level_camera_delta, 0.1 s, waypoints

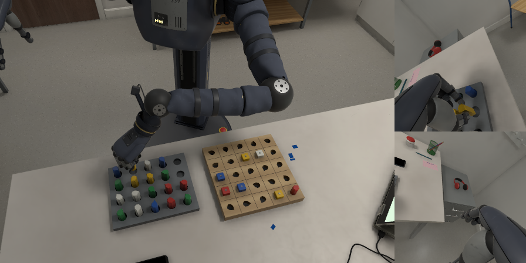R -473 464 638, 0 100 0, -30 0 -95, 96, tips 15 -12 123, 21 106 124, 4 106 125, -13 107 122, -28 104 102. L -185 711 459, 0 100 1, 83 0 56, 4, tips 15 -32 124, 16 -59 126, 7 -44 71, -10 -40 62, -21 -39 57. Camera 1526, 1 78 63, 100 -1 0

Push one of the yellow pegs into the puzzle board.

R500500500 L575467495500491500496t501486496i502513495m500500496r500500496l500500497
